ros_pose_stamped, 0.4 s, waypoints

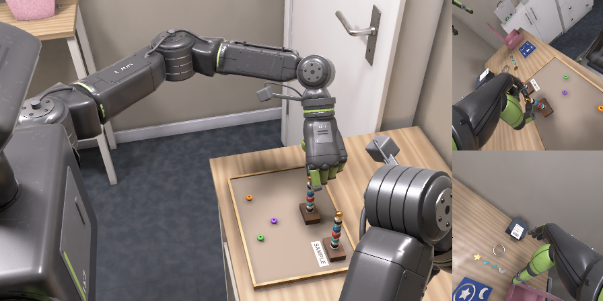R 573 -194 304, 0 0 -100, 100 0 0, 96, tips 15 -12 123, 21 106 124, 4 106 125, -13 107 122, -28 104 102. L 521 182 114, 0 0 -100, 9 100 0, 5, tips 18 -32 107, 19 -59 108, 7 -45 63, -10 -43 56, -22 -42 51. Base. Camera 271 -485 853, 9 73 -67, 98 -17 -5
right_pose: {position: {x: 0.5729, y: -0.1940, z: 0.3044}, orientation: {x: -0.707, y: -0.707, z: 0.001, w: 0.001}}
right_gripper: {position: 0.0960}
right_thumb: {thumb_x: 0.0150, thumb_y: -0.0120, thumb_z: 0.1231}
right_index: {index_x: 0.0211, index_y: 0.1056, index_z: 0.1242}
right_middle: {middle_x: 0.0040, middle_y: 0.1062, middle_z: 0.1253}
right_ring: {ring_x: -0.0125, ring_y: 0.1067, ring_z: 0.1216}
right_little: {little_x: -0.0282, little_y: 0.1044, little_z: 0.1022}
left_pose: {position: {x: 0.5206, y: 0.1822, z: 0.1141}, orientation: {x: -0.046, y: -0.999, z: 0.002, w: 0.001}}
left_gripper: {position: 0.0050}
left_thumb: {thumb_x: 0.0178, thumb_y: -0.0318, thumb_z: 0.1065}
left_index: {index_x: 0.0186, index_y: -0.0588, index_z: 0.1081}
left_middle: {middle_x: 0.0067, middle_y: -0.0449, middle_z: 0.0626}
left_ring: {ring_x: -0.0099, ring_y: -0.0431, ring_z: 0.0556}
left_little: {little_x: -0.0216, little_y: -0.0416, little_z: 0.0510}
base: {forward: 0.0000, left: 0.0000, turn_left: 0.000}

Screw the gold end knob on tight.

right_pose: {position: {x: 0.5725, y: -0.1935, z: 0.3046}, orientation: {x: -0.707, y: -0.707, z: 0.001, w: 0.001}}
left_pose: {position: {x: 0.5218, y: 0.1848, z: 0.1142}, orientation: {x: 0.288, y: -0.958, z: 0.002, w: 0.001}}
left_gripper: {position: 0.0136}
left_thumb: {thumb_x: 0.0178, thumb_y: -0.0270, thumb_z: 0.1062}
left_index: {index_x: 0.0176, index_y: -0.0668, index_z: 0.1079}
left_middle: {middle_x: 0.0067, middle_y: -0.0446, middle_z: 0.0699}
left_ring: {ring_x: -0.0098, ring_y: -0.0400, ring_z: 0.0639}
left_little: {little_x: -0.0209, little_y: -0.0395, little_z: 0.0570}
base: {forward: 0.0001, left: 0.0000, turn_left: 0.000}
